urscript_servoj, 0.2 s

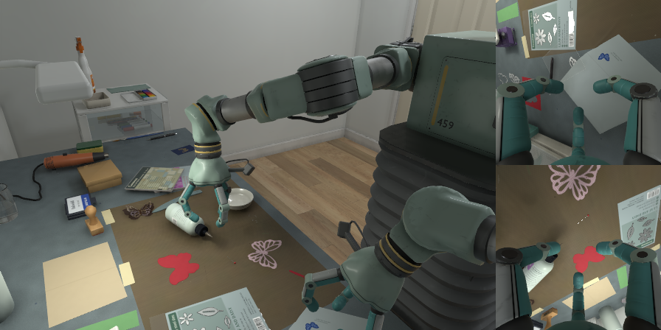R joints 95 -24 113 91 67 93 51, 543 -273 851, 8 20 -98, 83 53 17, 61, tips 0 -38 140, 33 19 140, -33 19 140. L joints 83 37 -103 121 -150 71 -81, 491 74 851, 40 -31 -86, -87 -43 -25, 49, tips 0 32 133, 28 -16 133, -28 -16 133. Torso joints 341. Camera 791 353 1325, -43 -78 -45, -88 48 -1
servoj([1.6562, -0.4116, 1.9737, 1.5867, 1.1693, 1.6175, 0.8906]) # right
rq_move(146) # right
set_thumb([0.000, -0.038, 0.140]) # right
set_index([0.033, 0.019, 0.140]) # right
set_middle([-0.033, 0.019, 0.140]) # right
servoj([1.4467, 0.6470, -1.7958, 2.1196, -2.6163, 1.2390, -1.4096]) # left
rq_move(168) # left
set_thumb([0.000, 0.032, 0.133]) # left
set_index([0.028, -0.016, 0.133]) # left
set_middle([-0.028, -0.016, 0.133]) # left
set_torso([0.341])

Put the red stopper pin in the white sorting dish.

servoj([1.7344, -0.4368, 2.1731, 1.5967, 1.1561, 1.3649, 1.0228]) # right
set_thumb([0.000, -0.039, 0.141]) # right
set_index([0.033, 0.020, 0.141]) # right
set_middle([-0.033, 0.019, 0.141]) # right
servoj([1.4459, 0.6474, -1.7970, 2.1185, -2.6164, 1.2387, -1.4101]) # left
rq_move(167) # left
set_thumb([0.000, 0.033, 0.133]) # left
set_index([0.028, -0.016, 0.134]) # left
set_middle([-0.029, -0.016, 0.133]) # left
